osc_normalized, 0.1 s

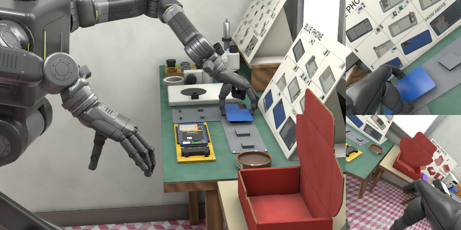R 375 -391 868, 0 0 -100, 100 0 0, 96, tips 15 -12 123, 21 106 124, 4 106 125, -13 107 122, -28 104 102. L 581 206 768, 3 0 -100, -99 -16 -3, 69, tips 15 -5 124, 24 -89 125, 7 -89 125, -10 -40 59, -21 -39 53. Base. Camera 649 -1332 1329, -16 92 -35, 99 15 -5

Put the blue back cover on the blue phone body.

[0.000, 0.000, 0.000, 0.000, 0.000, 0.000, -1.00, 0.000, 0.000, 0.000, 0.000, 0.000, 0.000, 0.000, 0.000, 0.000, 0.000, 0.000, 0.000, 0.000, 0.000, 0.000, -0.015, -0.027, 0.047, 0.000, 0.000, 0.000, -0.13, 0.000, 0.000, 0.000, 0.000, 0.000, 0.000, 0.000, 0.000, 0.000, 0.001, -0.005, -0.007, -0.001, -0.005, -0.008, 0.000, 0.000, 0.000]
